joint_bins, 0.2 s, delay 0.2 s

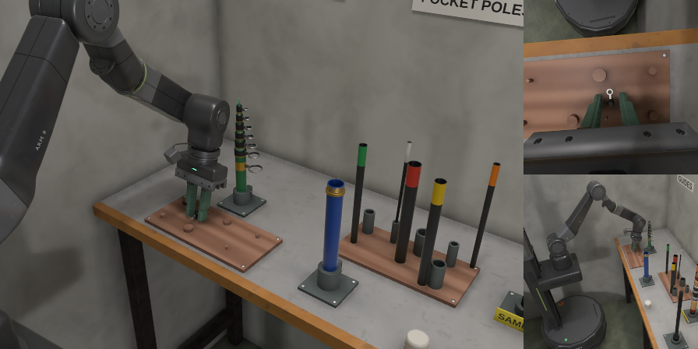R joints -5 56 72 3 66 9, 592 -10 27, -24 3 -97, 11 99 0, 25. Torso joints 423. Camera -179 -658 691, 74 46 -49, 52 -85 0

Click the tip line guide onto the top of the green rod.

128 127 128 128 129 128 1 128
